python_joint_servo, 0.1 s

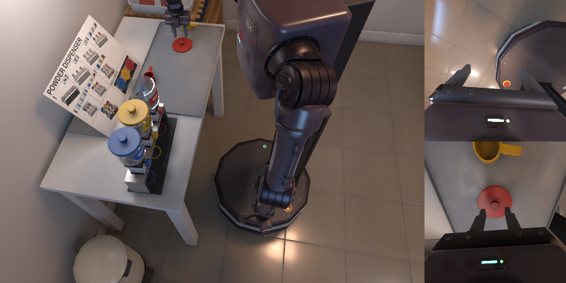R joints 86 95 -129 86 -48 3 14, 265 -586 821, -1 0 -100, -93 37 1, 42. L joints 16 24 -121 42 -2 -13 118, 116 273 472, 0 0 -100, 0 -100 0, 110. Torso joints 808. Base. Camera 329 588 1807, -7 -50 -87, -97 23 -6
right.servo_j([1.510, 1.655, -2.247, 1.510, -0.839, 0.045, 0.245])
right.gripper.move(0.042)
left.servo_j([0.278, 0.426, -2.111, 0.734, -0.032, -0.230, 2.065])
left.gripper.move(0.110)
torso.move(0.808)
base.move(0.000, 0.000, 0.000)

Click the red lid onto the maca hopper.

right.servo_j([1.505, 1.650, -2.252, 1.505, -0.830, 0.048, 0.248])
base.move(0.000, 0.000, 0.001)
